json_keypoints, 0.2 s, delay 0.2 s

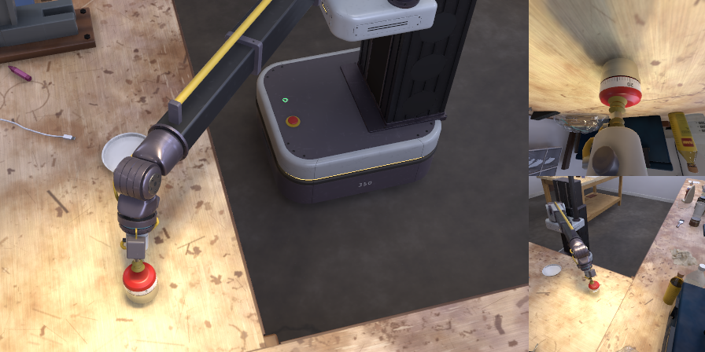R 755 877 56, 19 44 -88, -97 20 -12, 40. Camera 693 1587 1266, -15 -58 -80, -97 25 0
{"arm": {"points": [732.0, 824.7, 161.5, 784.5, 871.5, 59.8, 726.1, 883.5, 52.8]}}

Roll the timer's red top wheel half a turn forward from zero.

{"arm": {"points": [718.4, 830.9, 148.4, 777.8, 865.5, 45.5, 725.7, 895.3, 43.1]}}
